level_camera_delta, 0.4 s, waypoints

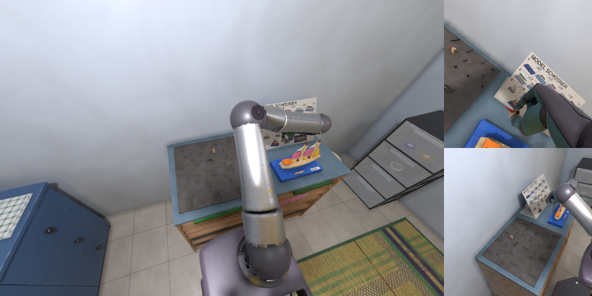R 338 590 590, 1 100 5, -27 -4 96, 1, tips 16 35 124, 16 58 125, 7 45 63, -10 42 56, -22 42 51. Base. Head -16 47. Camera 812, 0 74 67, 100 0 0

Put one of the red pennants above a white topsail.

R591449470499501502499t501517494i502483493m500500500r500499501l500500500 B500499499
